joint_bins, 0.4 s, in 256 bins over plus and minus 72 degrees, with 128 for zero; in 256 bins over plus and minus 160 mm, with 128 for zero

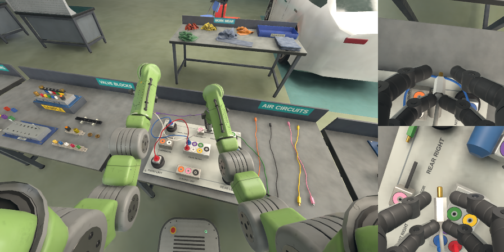R joints -12 22 42 47 52 -144 -128, 604 -105 179, 2 -8 -100, -97 -26 0, 19, tips 18 -18 147, 18 18 147, -18 8 146, -18 -10 146. L joints -1 29 60 19 32 -134 -140, 643 259 255, 3 28 -96, 99 -10 0, 19, tips 18 17 147, 18 -18 147, -18 -12 147, -18 5 144. Torso joints 748. Base. Camera 112 4 808, 63 2 -78, 3 -100 0

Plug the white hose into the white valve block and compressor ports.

129 127 129 127 130 128 129 40 128 128 128 128 128 128 128 128 128 128 128 128 118 143 128 121 125 117 129 38 128 128 128 128 128 128 128 128 128 128 128 128 128 128 128 128
